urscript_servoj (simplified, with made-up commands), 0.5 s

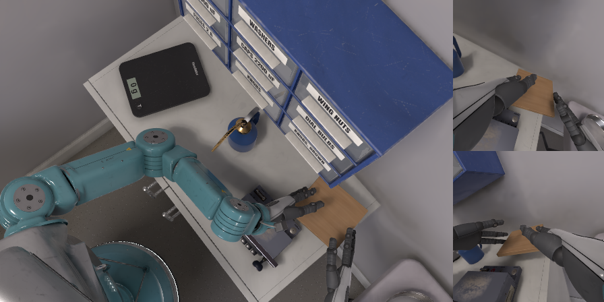R joints 73 39 -54 85 -78 45 -149, 632 -76 75, -26 83 -49, 96 26 -7, 48, tips 69 88 86, 34 145 94, 5 157 98. L joints 75 12 -53 104 26 -92 138, 633 -24 114, 38 -75 -53, -61 -64 46, 49, tips 68 -88 86, 34 -145 95, 6 -158 96. Torso joints 140. Camera 442 -3 1084, 10 22 -97, 92 -40 0
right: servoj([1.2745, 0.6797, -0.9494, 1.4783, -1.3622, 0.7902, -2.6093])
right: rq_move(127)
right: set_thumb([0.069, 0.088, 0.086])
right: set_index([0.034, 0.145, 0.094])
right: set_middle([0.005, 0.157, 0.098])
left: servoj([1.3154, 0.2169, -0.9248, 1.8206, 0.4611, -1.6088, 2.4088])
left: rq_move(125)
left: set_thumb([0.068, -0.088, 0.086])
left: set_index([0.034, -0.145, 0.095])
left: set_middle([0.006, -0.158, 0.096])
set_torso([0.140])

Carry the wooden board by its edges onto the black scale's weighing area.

right: servoj([1.1768, 0.9402, -0.8881, 1.9015, -1.2497, 0.7725, -2.5252])
right: rq_move(167)
right: set_thumb([0.070, 0.087, 0.087])
right: set_index([0.035, 0.146, 0.093])
right: set_middle([0.013, 0.146, 0.109])
left: servoj([1.2917, 0.4022, -0.7818, 2.1576, 0.8339, -1.6285, 2.1930])
left: rq_move(166)
left: set_thumb([0.069, -0.087, 0.086])
left: set_index([0.034, -0.146, 0.093])
left: set_middle([0.012, -0.144, 0.111])
